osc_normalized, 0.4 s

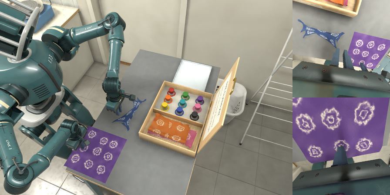R 278 -127 13, 0 0 -100, 2 -100 0, 0. L 426 61 158, -1 0 -100, -1 -100 0, 13. Base. Camera 837 -451 1091, -27 55 -79, 92 38 -5

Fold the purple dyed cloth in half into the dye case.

[0.001, 0.004, 0.057, 0.000, 0.000, 0.000, 1.00, -0.001, -0.008, -0.007, 0.013, -0.017, -0.050, 0.77, 0.000, 0.000, 0.000]
